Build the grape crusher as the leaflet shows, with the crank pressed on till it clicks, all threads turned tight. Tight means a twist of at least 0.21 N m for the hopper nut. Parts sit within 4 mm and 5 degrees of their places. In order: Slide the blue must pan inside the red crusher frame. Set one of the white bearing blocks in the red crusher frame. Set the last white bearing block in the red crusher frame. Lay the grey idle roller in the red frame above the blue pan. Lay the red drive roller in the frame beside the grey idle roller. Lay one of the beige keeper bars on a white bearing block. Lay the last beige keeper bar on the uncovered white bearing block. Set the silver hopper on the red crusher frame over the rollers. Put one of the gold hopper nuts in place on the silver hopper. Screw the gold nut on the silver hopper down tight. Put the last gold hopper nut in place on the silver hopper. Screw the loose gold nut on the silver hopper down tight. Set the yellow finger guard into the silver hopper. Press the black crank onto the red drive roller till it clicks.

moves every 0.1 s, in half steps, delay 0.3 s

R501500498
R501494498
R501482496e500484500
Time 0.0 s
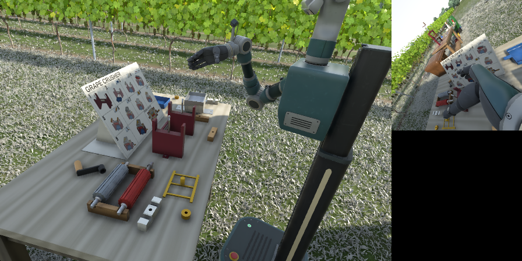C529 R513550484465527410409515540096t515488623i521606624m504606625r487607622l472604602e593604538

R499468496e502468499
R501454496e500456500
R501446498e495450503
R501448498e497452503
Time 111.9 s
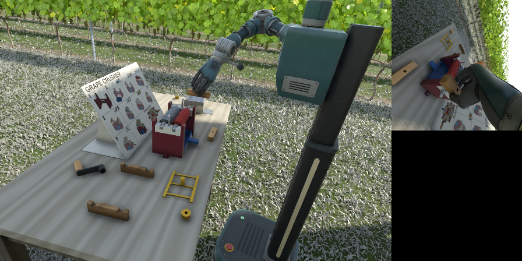C529 R512583487454588509481500402021t516529624i521564625m504564625r488560622l472561609e583514569

R444490528498502502500e493484493
R456498534e500496500
R472510522e496510499
R486520509
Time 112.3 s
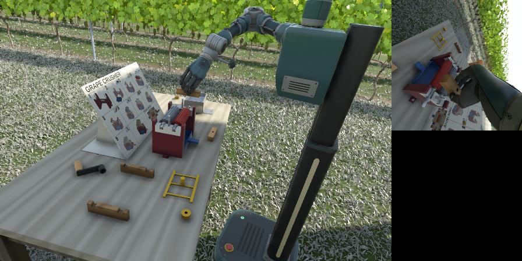C529 R499581484454588509479500402021t516529624i521564625m504564625r488560622l472561609e573511564

R498520498
hold
hold
hold
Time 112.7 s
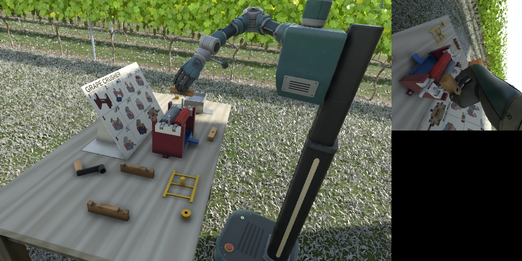C529 R495584488454588509479499402021t516529624i521564625m504564625r488560622l472561609e572514564

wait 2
Rt499520493r500496499
hold
R502500498
hold
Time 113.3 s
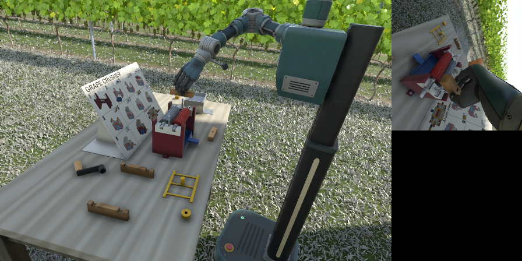C529 R495585488453588509479499402021t516529624i521564625m504564625r488560622l472561609e572514564

hold
R504500497502498500500
R506502501502494502500
R506506501503492504500
R506510501
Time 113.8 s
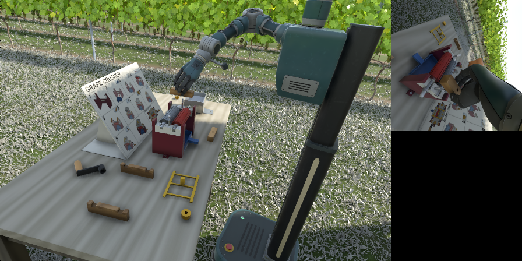C529 R495585488453588509479499402021t515529624i521564625m504564625r487559622l472561609e572514564

R504510497502498500500
R501510496
R501510496
R502510498
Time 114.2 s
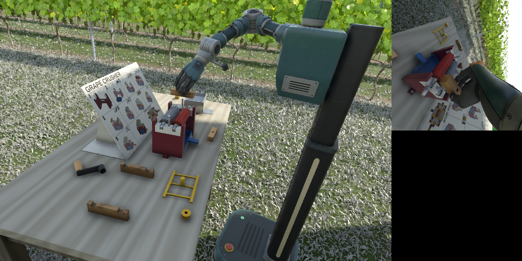C529 R496586488452587508483500401021t515529624i521564625m504564625r487559622l472561609e573515565

R502510498
R501510496
R501510496
R502510498
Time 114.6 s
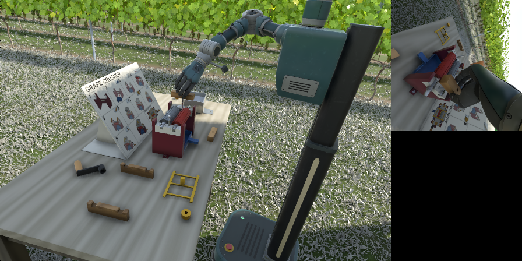C529 R496588488452587509483501401021t515529624i521564625m504564625r487559622l472561609e573516565

R502510498
R502510498
R501512496e493500495
R501512496e493500495
